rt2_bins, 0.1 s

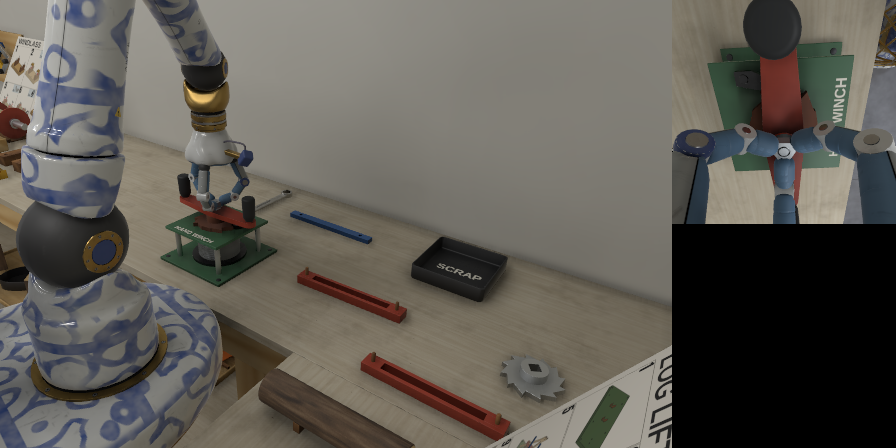R 364 207 110, 0 1 -100, -92 38 0, 13, tips 0 -14 132, 15 7 134, -12 7 133. Base. Camera -86 -556 517, 63 63 -46, 71 -70 3

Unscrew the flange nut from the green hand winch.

0 128 128 128 128 128 166 254 128 128 128 128 128 128 128 128 128 128 128 128
